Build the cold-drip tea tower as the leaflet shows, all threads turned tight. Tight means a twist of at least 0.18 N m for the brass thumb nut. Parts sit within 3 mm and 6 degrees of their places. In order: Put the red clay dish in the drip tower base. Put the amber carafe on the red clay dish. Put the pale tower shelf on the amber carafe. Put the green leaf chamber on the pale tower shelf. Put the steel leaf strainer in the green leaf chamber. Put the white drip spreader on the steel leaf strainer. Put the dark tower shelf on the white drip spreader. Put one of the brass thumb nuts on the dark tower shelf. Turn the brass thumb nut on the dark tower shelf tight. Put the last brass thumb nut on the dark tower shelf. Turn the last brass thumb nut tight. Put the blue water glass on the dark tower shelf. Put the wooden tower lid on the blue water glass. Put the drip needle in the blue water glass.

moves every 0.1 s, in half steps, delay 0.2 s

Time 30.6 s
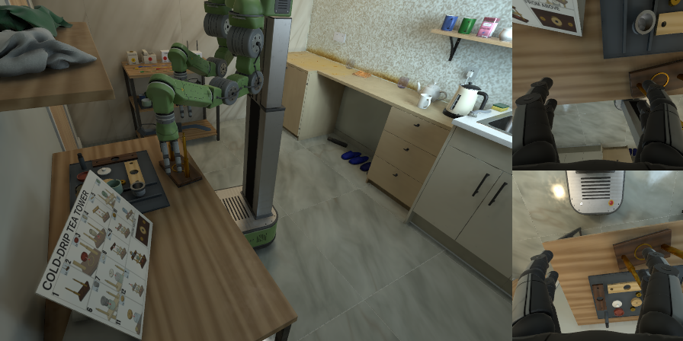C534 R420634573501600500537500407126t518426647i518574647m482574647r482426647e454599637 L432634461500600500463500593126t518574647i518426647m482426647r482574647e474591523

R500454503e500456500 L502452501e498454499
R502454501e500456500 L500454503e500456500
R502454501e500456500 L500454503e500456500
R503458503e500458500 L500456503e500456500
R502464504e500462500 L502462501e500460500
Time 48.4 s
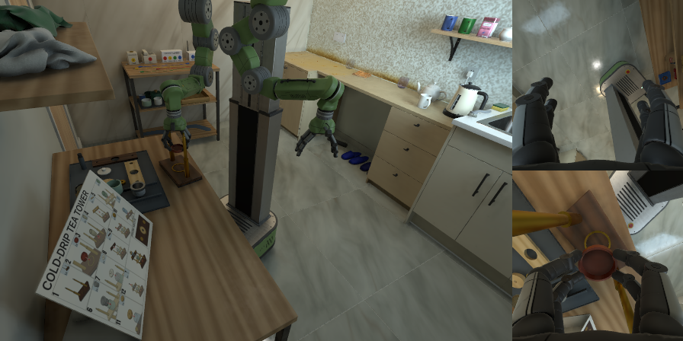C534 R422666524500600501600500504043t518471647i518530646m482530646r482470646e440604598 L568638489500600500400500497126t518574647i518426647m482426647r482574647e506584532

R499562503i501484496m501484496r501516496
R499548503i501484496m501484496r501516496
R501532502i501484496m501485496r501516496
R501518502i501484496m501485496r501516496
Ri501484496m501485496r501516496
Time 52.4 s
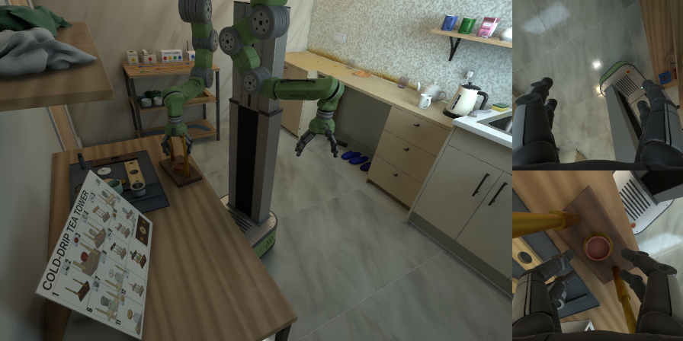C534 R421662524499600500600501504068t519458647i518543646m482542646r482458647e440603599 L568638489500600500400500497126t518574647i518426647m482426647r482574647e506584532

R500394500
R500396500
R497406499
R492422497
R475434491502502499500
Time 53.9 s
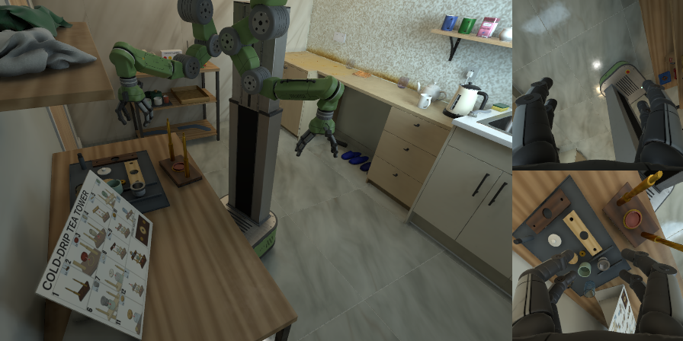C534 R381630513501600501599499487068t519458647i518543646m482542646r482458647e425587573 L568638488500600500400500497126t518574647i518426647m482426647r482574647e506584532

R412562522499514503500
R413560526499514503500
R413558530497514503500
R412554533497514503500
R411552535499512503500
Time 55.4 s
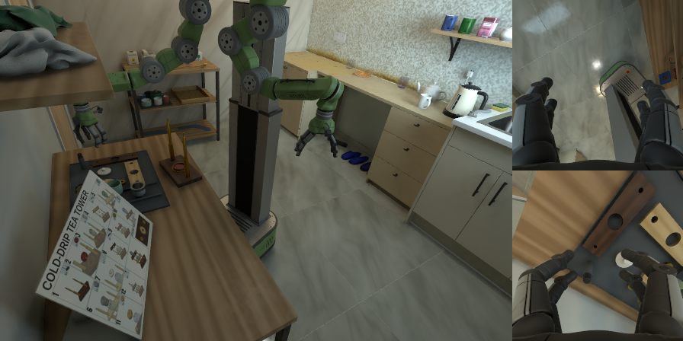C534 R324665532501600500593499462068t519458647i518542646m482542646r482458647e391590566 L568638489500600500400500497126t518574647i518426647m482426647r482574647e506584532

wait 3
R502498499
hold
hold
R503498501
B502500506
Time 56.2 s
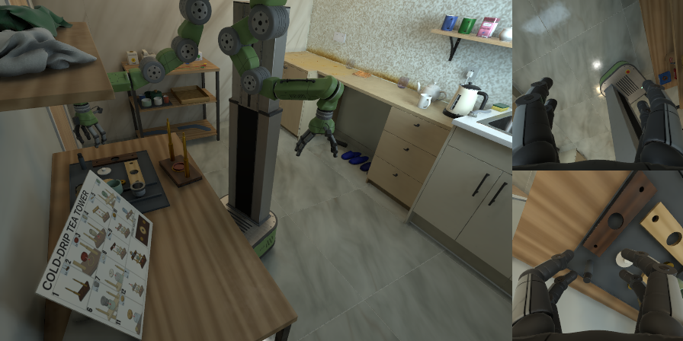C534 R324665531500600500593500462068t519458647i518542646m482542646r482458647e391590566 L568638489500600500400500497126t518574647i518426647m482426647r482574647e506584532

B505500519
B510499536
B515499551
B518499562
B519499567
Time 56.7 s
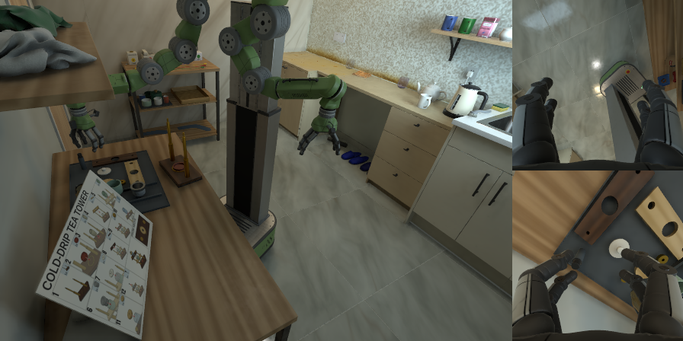C534 R326664513500600500596500471068t519458647i518542646m482542646r482458647e390590554 L574638494500600500401500487126t518574647i518426647m482426647r482574647e507584531

B519499566
B517499560
B514500550
B510500536
B505500519
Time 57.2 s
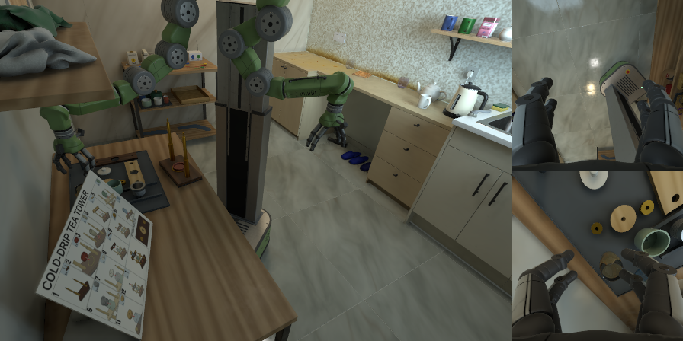C534 R338665470500600500600500494068t519458647i518542646m482542646r482458647e391590525 L583638508500600500406500465126t518574647i518426647m482426647r482574647e510584529

hold
hold
hold
hold
hold
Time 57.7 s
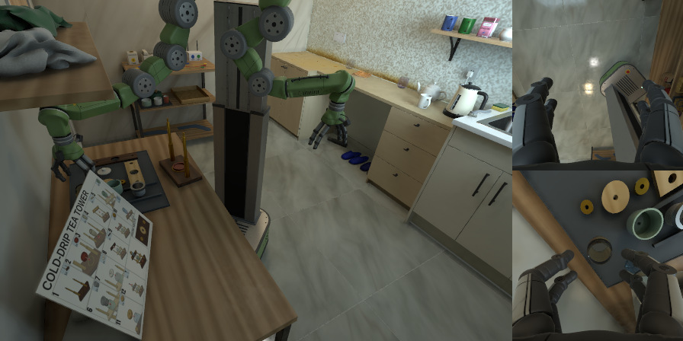C534 R341664465500600500600500497068t519458647i518542646m482542646r482458647e392590521 L585638511500600500408500462126t518574647i518426647m482426647r482574647e511584529

hold
hold
hold
hold
R502500502t500501500i500499500m500499500r500501500
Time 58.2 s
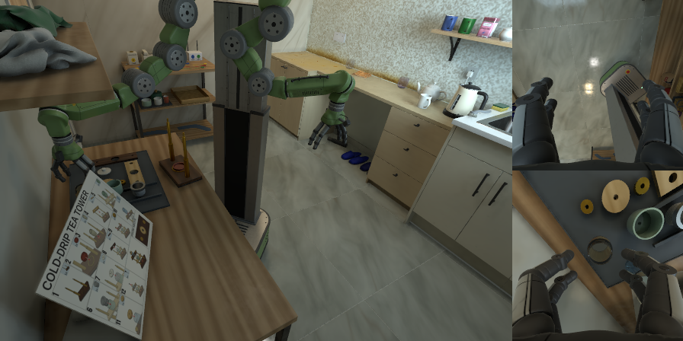C534 R341665464500600500600500497068t519458647i518542646m482542646r482458647e392590521 L585638510500600500408500462126t518574647i518426647m482426647r482574647e511584529

R504516500
R506534500
R506550500i500499500
R506556500
R502546502
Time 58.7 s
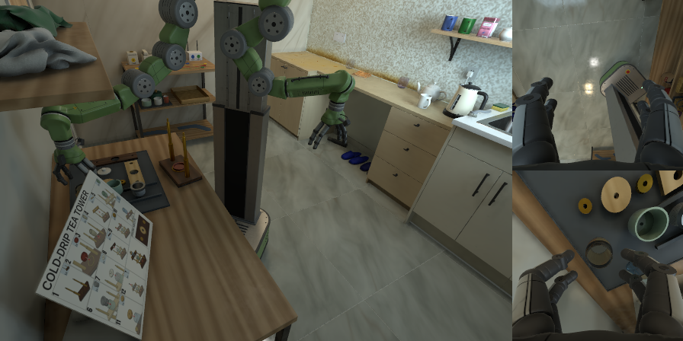C534 R341672464500600500600500497067t519459647i518542646m482542646r482459647e391591520 L585638510500600500408500462126t518574647i518426647m482426647r482574647e511584529

R502532502
R502524502
R502520502
R500512502
hold
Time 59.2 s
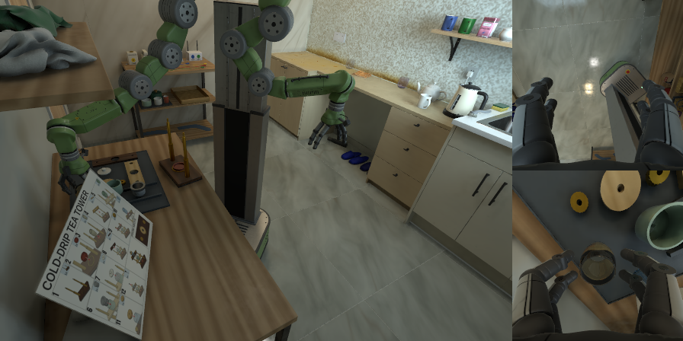C534 R342681464500600500600500497067t519459647i518541646m482542646r482459647e390591518 L585638510500600500408500462126t518574647i518426647m482426647r482574647e511584529

hold
hold
Rt500503500i500497500m500497500r500503500
Rt500508500i500492500m500491500r500508500
Rt500512500i500488500m500488500r500512500
Rt500512500i500488500m500488500r500512500
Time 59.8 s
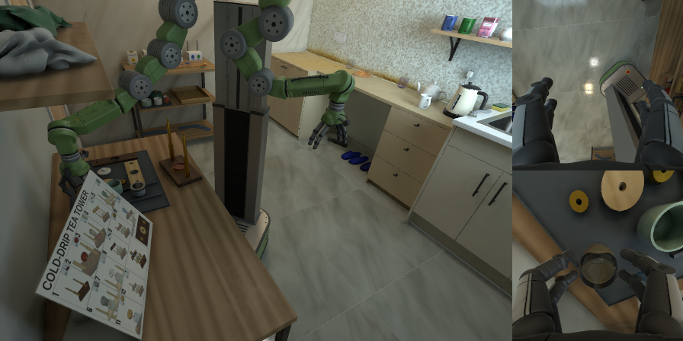C534 R342682464500600500600500497061t519462647i518539646m482539646r482462647e390591518 L585638510500600500408500462126t518574647i518426647m482426647r482574647e511584529

Rt500512500i500488500m500488500r500512500
Rt500502500i500499500m500499500r500502500
Rt500503499i500495499m500495499r500505499
Rt500507497i500490497m500489497r500510497
R502494502t500509497i500487496m500487496r500513496
R502476500i500488497
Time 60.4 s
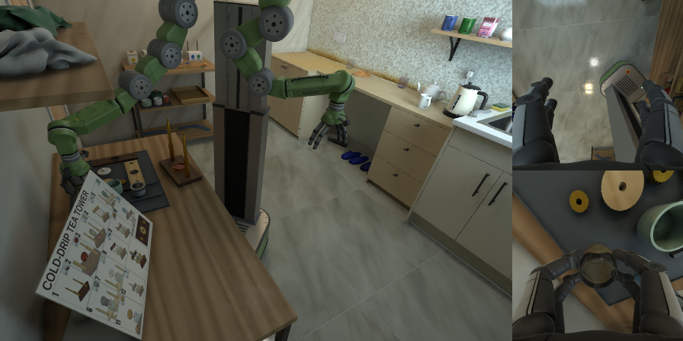C534 R342682464500600500600500497040t519473647i518529646m482529646r482472647e390591518 L585638510500600500408500462126t518574647i518426647m482426647r482574647e511584529

R504454500m500488497
R518430501
R538414503500498500500
R558412504500494500500
R574418501500490500500
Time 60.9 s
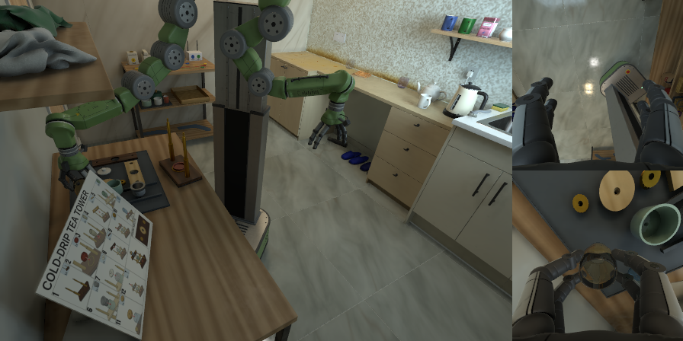C534 R344671464500600500600500497037t519474646i518527646m482528646r482473646e395593522 L584638510500600500408500462126t518574647i518426647m482426647r482574647e511584529

R586430499502488498500
R594440498502488498500
R600450498502490500500
R604458498502488500500
R608466500500488498500
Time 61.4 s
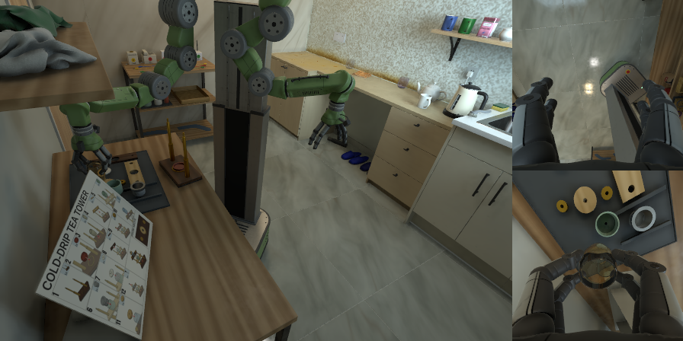C534 R366651464499600499600501506037t519474646i518527646m482528646r482473646e409595530 L585638510500600500408500462126t518574647i518426647m482426647r482574647e511584529

R608472504500488498500
R610478510502488498500
R611480514502488498500
R609484520502488498500
R605488524500488498500
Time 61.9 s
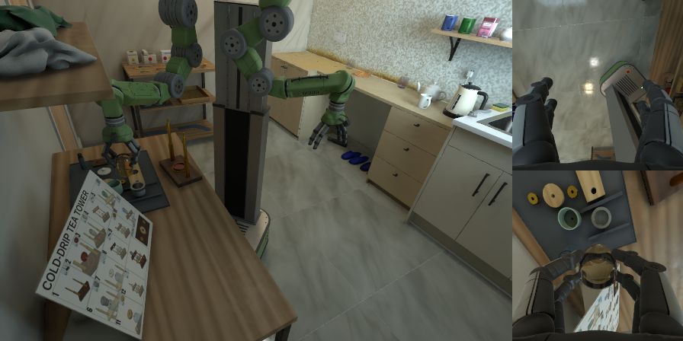C534 R394643464499600500599501517037t519474646i518527646m482528646r482473646e420595537 L585638510500600500408500462126t518574647i518426647m482426647r482574647e511584529

R595492526500492498500
R583496527500494498500
R563500522e513498524
R541502514
R520502509
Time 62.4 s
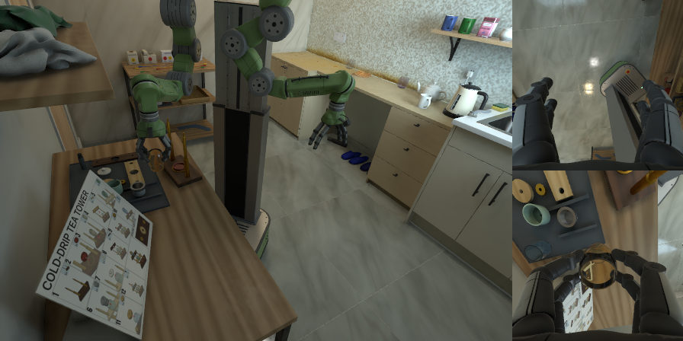C534 R419641470499600499597501525037t519474646i518527646m482528646r482473646e426596546 L585638510500600500408500462126t518574647i518426647m482426647r482574647e511584529

hold
hold
hold
hold
B500500499
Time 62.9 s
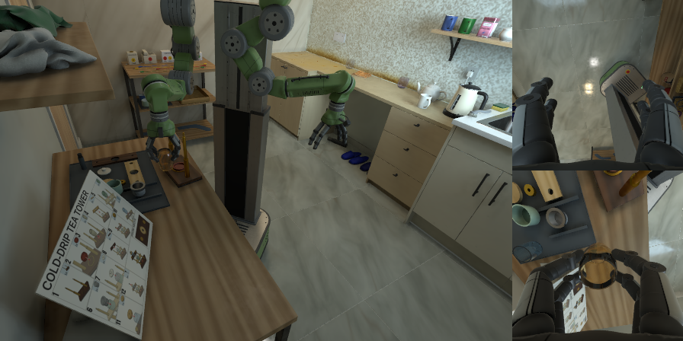C534 R423641472500600500597500525037t519474646i518527646m482528646r482473646e426596547 L585638510500600500408500462126t518574647i518426647m482426647r482574647e511584529

B496499491
B490498475
B484497458
B479496444
R499496508 B475495437
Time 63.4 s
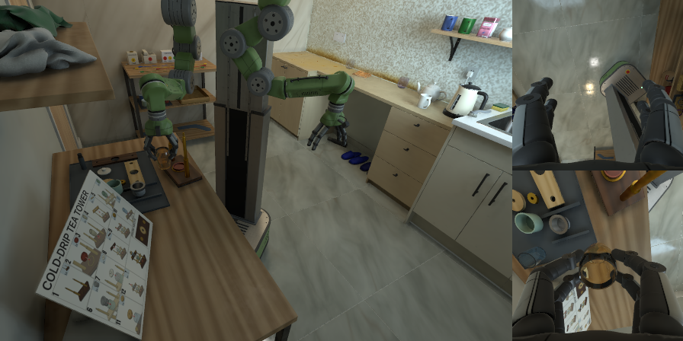C534 R418641479500600500598500518037t519474646i518527646m482528646r482473646e426596555 L582638506500600501405500468126t518574647i518426647m482426647r482574647e509584530

B474494433
B475495436
B479496444
B484497457
B490498474
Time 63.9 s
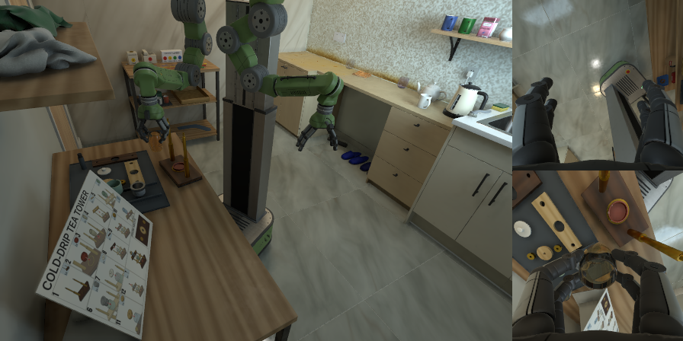C534 R403641510500600499600500495037t519474646i518527646m482528646r482473646e428596580 L569638499500600500400500491126t518574647i518426647m482426647r482574647e504584538

hold
hold
hold
hold
hold
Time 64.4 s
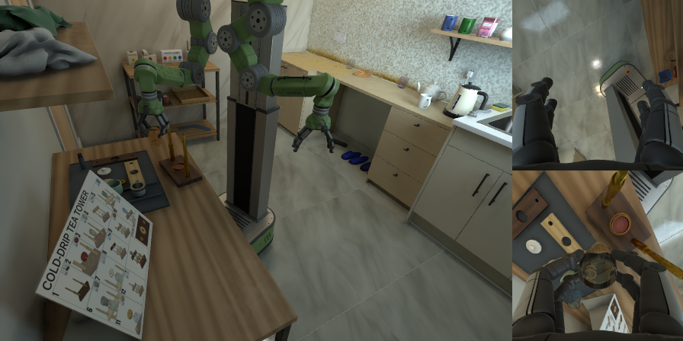C534 R401641515500600500600500490037t519474646i518527646m482528646r482473646e430596585 L566638496500600500400500495126t518574647i518426647m482426647r482574647e503584539

hold
hold
hold
hold
hold
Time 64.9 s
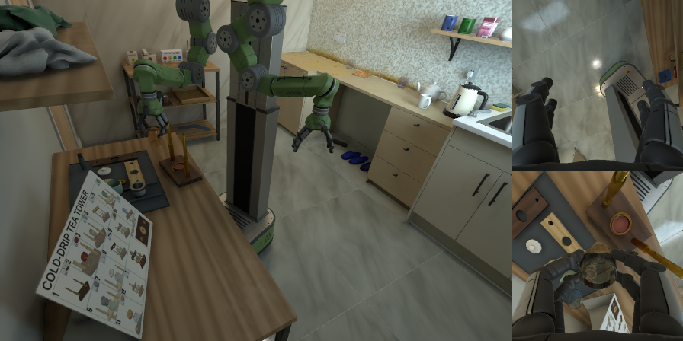C534 R401641516500600500600500490037t519474646i518527646m482528646r482473646e430596585 L566638497500600500400500495126t518574647i518426647m482426647r482574647e503584539

R514490507
R532480515500498500500
R553468524500494500500
R566460529500490500500
R566460529502490499500
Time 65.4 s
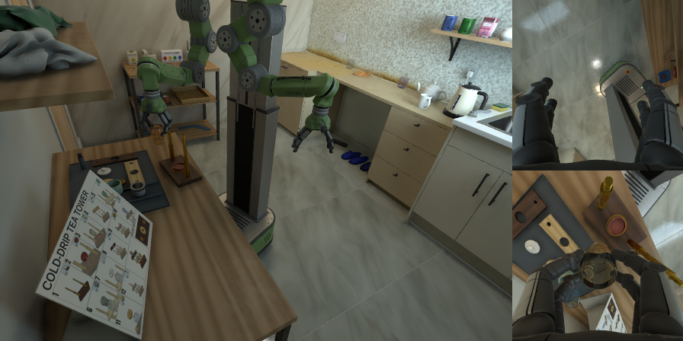C534 R407637518500600500600500492037t519474646i518527646m482528646r482473646e432595589 L566638496500600500400500495126t518574647i518426647m482426647r482574647e503584539

R558464526502492499500
R542472519501494497500
R529482512e504476516 Le500502500
R516492507
hold
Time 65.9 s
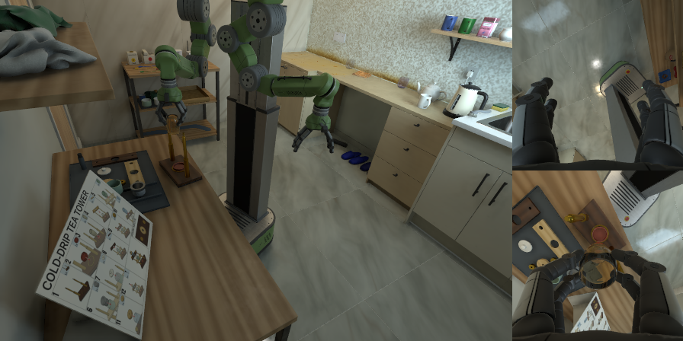C534 R421629524500600500600500499037t519474646i518527646m482528646r482473646e434590596 L566638497500600500400500495126t518574647i518426647m482426647r482574647e503584539

hold
R498498501
R498502501
R499518503
R499538503
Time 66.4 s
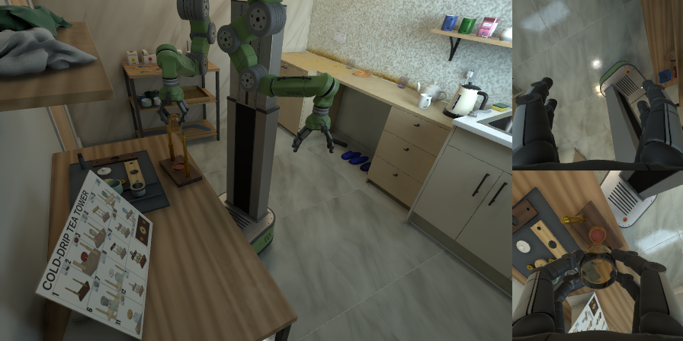C534 R421629524500600500600500499037t519474646i518527646m482528646r482473646e434589596 L566638497500600500400500495126t518574647i518426647m482426647r482574647e503584539

R497560503
R499578503
R498584501
R500586500498500501500
R501586502
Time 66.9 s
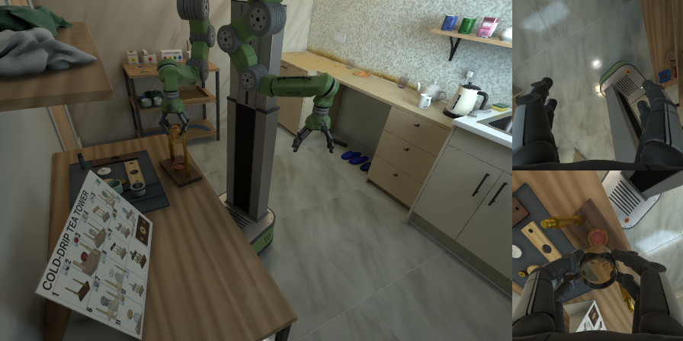C534 R421646524501600501600499499037t519474646i518527646m482528646r482473646e435598598 L566638497500600500400500495126t518574647i518426647m482426647r482574647e503584539

R501584502
R499578503
R499566503
R501548502
R500532500
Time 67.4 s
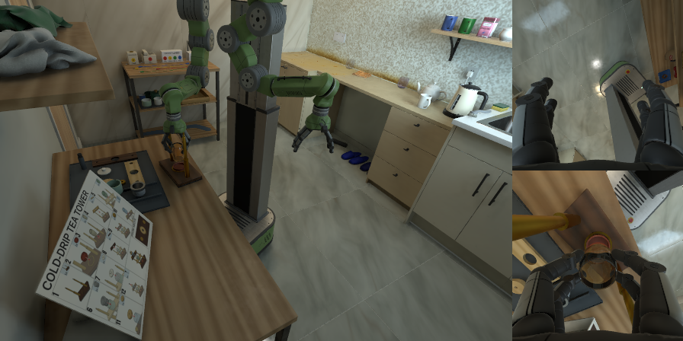C534 R421668524500600501600500499037t519474646i518527646m482528646r482473646e435604599 L566638497500600500400500495126t518574647i518426647m482426647r482574647e503584539

R500516500
hold
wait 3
R499498503
hold
hold
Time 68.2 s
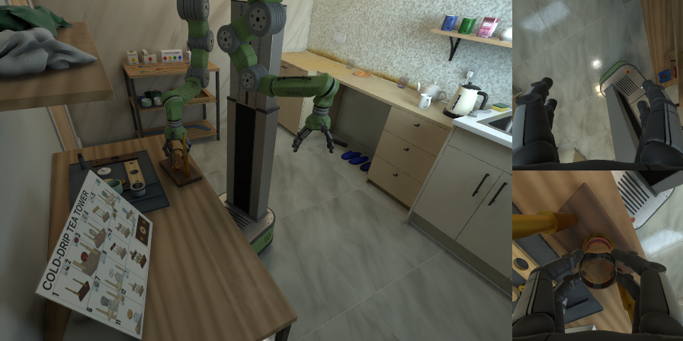C534 R421672524500600500600500499037t519474646i518527646m482528646r482473646e435605600 L566638497500600500400500495126t518574647i518426647m482426647r482574647e503584539

hold
R500502500
R500506500
R503508501t499507498i501489497m501488497r501511497
R503508501i501489497m501488497r501511497
R501508502i501489497m501488497r501511497
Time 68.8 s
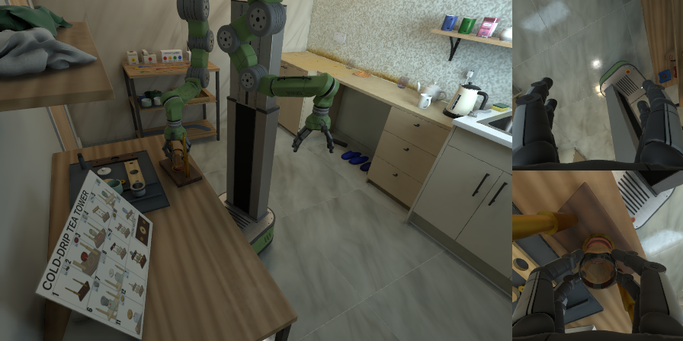C534 R421673524500600500600500499037t519474646i518527646m482528646r482473646e435605599 L566638497500600500400500495126t518574647i518426647m482426647r482574647e503584539

R498508501i501489497m501488497r501511497
R498508501i501489497m501488497r501511497
R500508500i501489497m501488497r501511497
R501508502i501489498m501488497r501511497
R501508502i501489498m501488497r501511497
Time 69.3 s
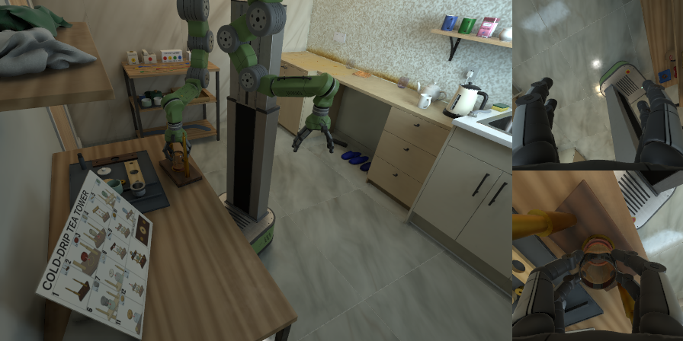C534 R421676524500600500600500499037t518474646i518527646m482528646r482473646e435606599 L566638497500600500400500495126t518574647i518426647m482426647r482574647e503584539

R501506502i501489497m501488497r501511497
R501500502i501489497m501488497r501511497
hold
hold
hold
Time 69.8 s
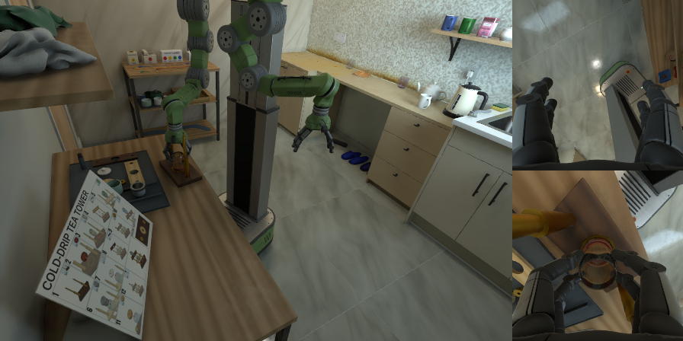C534 R421676524500600500600500499037t518474646i518527646m482528646r482473646e435606599 L566638497500600500400500495126t518574647i518426647m482426647r482574647e503584539

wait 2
Ri501490497m501489497r501511497
R499500503t500503499i501495499m501495499r501505499
Rt500499500i500500501m500500501r500500501
Ri500501500m500501500r500499500
Rt500498500i500501500m500501500r500498500
Rt500498500i500502500m500502500
Rt500497500i500503500m500503500r500497500
Rt500491500i500510500m500510500r500490500
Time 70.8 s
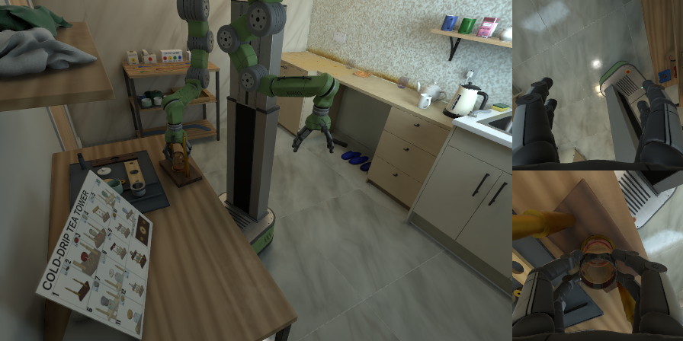C534 R421677524500600500600500499043t518471646i518530646m482530646r482471647e435606599 L566638497500600500400500495126t518574647i518426647m482426647r482574647e503584539

Rt500486500i500515500m500515500r500485500
Rt500487500m500512500
hold
Ri500503500
hold
hold
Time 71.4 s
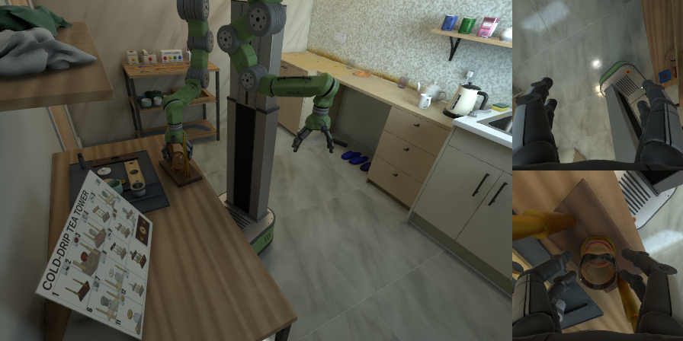C534 R421677524500600500600500499073t518455646i518545646m482544646r482456647e435606599 L566638497500600500400500495126t518574647i518426647m482426647r482574647e503584539

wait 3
R500498500
hold
R501486502
R501466502
R501440502
R500414500
R500396500
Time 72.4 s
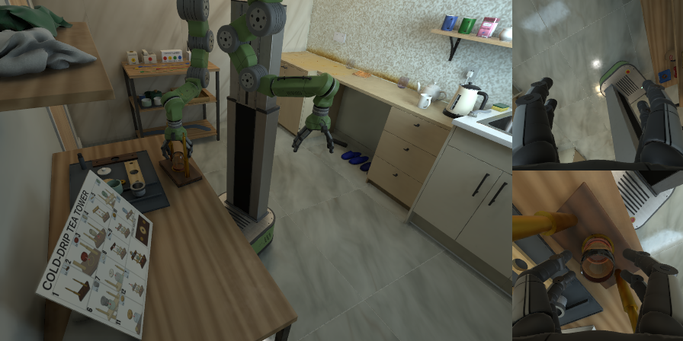C534 R421669524500600500600500499073t518455646i518545646m482544646r482456647e435605600 L566638496500600500400500495126t518574647i518426647m482426647r482574647e503584539

R500390500
R500392500503500501500
R500394500
R498406501
R496422500
